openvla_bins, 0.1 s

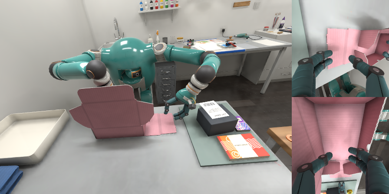R -119 78 624, 27 76 58, -4 -60 80, 39, tips 0 -28 145, 12 28 146, -12 28 146. L 125 81 634, -47 73 50, -88 -38 -28, 40, tips 0 29 145, 12 -27 146, -12 -27 147. Base. Camera 1293, -9 -82 -56

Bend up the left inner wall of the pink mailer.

130 138 135 128 129 128 79 128 128 128 128 128 128 128 128 128 128 128 128 128 128 128 82 128 128 128 128 128 128 128 128 128 128 128 128
